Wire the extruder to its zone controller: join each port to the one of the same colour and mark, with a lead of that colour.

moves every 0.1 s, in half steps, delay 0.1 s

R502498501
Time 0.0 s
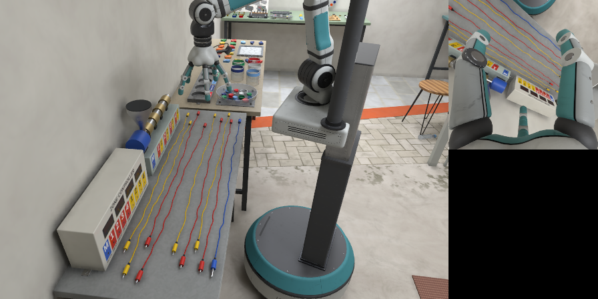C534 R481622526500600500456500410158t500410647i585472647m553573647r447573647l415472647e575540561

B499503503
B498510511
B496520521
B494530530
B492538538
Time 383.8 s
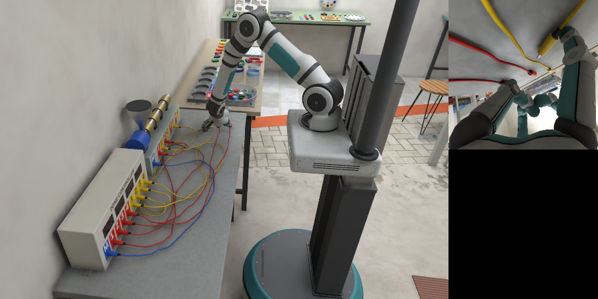C534 R496715624509573568509432572038t500528600i590471644m515520606r483521607l481494647e526577557

R531498499i499500501
R531498499
R526496498
R522492497
R508482498500504500500
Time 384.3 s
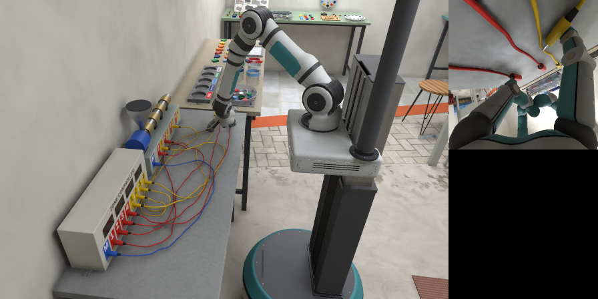C534 R503714624509573568509432572038t500528600i589471645m515520606r483521607l481494647e529574558

R491474498498510500500
R470474497496520501500
R457482494496532501500
R448488490494540501500
R444488491495544503500
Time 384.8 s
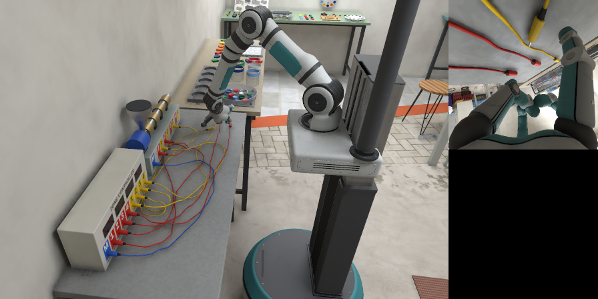C534 R495709622523575562527434570038t500528600i589471645m515520606r483521607l481494647e526575554

R446488491493544504500
R448490490493542504500
R452492491495538503500
R461494493497534503500
R474496494497524503500
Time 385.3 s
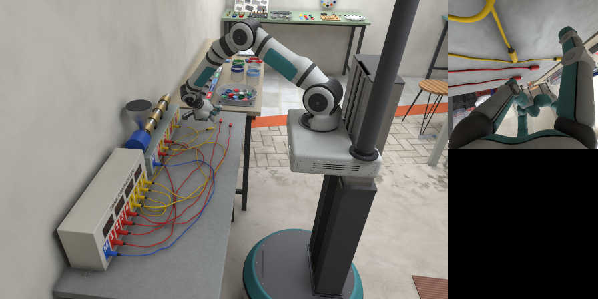C534 R481707619542579545554438558038t500528600i589471645m515520606r483521607l481494647e518586555

R484496496499514502500
hold
hold
hold
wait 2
Ri494502501
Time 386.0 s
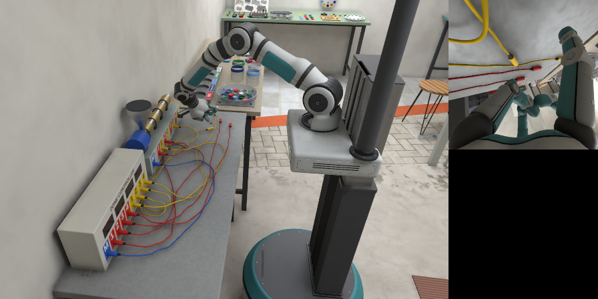C534 R479707619544580542558439555038t500528600i589471645m515520606r483521607l481494647e517588555

Ri478507507
Ri477508507
Ri476508505
Ri476508502
Ri476508501
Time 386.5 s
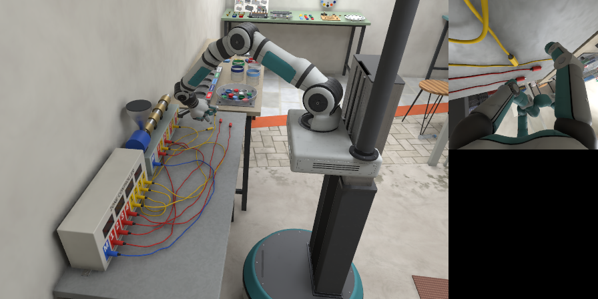C534 R479707619544580542558439555038t500528600i560481652m515520606r483521607l481494647e517588555

Ri476508499
Ri477508496
Ri477507495
Ri481506495
hold
